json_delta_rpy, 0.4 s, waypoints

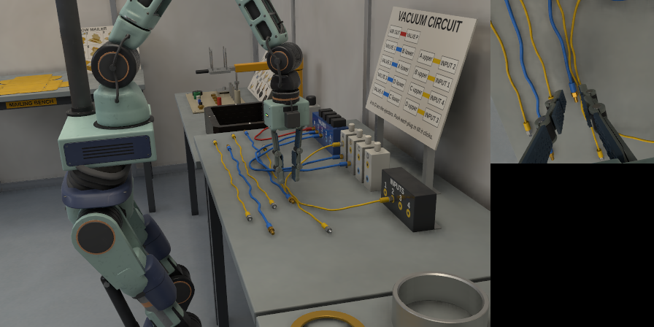R 411 -150 70, 0 0 -100, 100 8 0, 25. Base. Camera 92 -1393 564, 16 93 -34, 98 -19 -5

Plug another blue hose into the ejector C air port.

{"arm": {"position": {"x": -1.0, "y": 1.8, "z": -38.7}, "rotation": {"roll": 0.0, "pitch": 0.0, "yaw": -0.5}, "grip": 0.16}, "base": {"forward": 0.2, "left": 0.0, "turn_left": 0.0}}
